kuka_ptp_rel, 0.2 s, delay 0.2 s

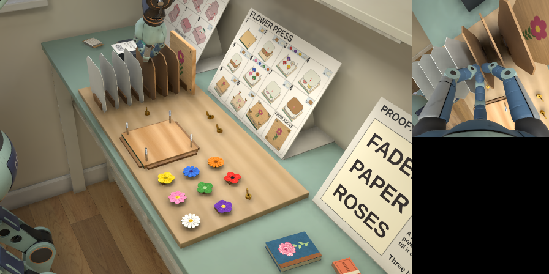R joints -11 31 95 29 50 43, 492 203 963, -6 39 -92, 61 -72 -34, 1, tips 0 -8 146, 9 5 147, -6 3 146. Torso joints 283. Base. Camera 161 -1090 1632, 31 75 -59, 93 -36 3

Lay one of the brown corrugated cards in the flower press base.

PTP_REL {A1 0.81, A2 -1.93, A3 -0.76, A4 -0.96, A5 2.70, A6 0.85}
GRIP(0.0)
